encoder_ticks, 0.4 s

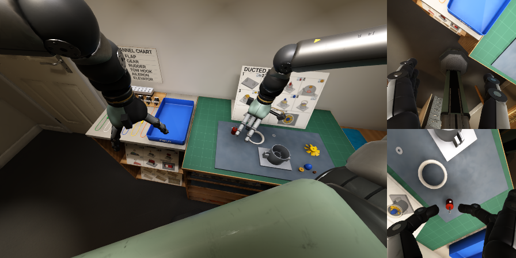R joints -33 123 19 118 -59 18 13, 434 -392 980, -3 5 -100, -57 82 6, 34, tips 0 -32 130, 23 103 129, 0 20 131, -23 98 133. L joints 132 24 -105 122 -71 33 -82, 406 68 1121, 0 0 -100, 0 -100 0, 126, tips 0 76 145, 23 -74 147, 0 -74 147, -23 -74 147. Torso joints 750. Base. Camera 127 -23 1469, 59 -17 -79, -28 -96 0
1667,3451,2262,3386,1374,2257,2193,34,0,-32,130,23,103,129,0,20,131,-23,98,133,3545,2319,849,3432,1235,2426,1117,126,0,76,145,23,-74,147,0,-74,147,-23,-74,147,750,0,0,2048

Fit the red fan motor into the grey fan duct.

1547,3526,2331,3311,1433,2274,2293,22,0,-21,129,23,103,129,0,17,131,-23,102,129,3545,2319,849,3432,1235,2427,1118,126,0,76,145,23,-74,147,0,-74,147,-23,-74,147,750,0,0,2048
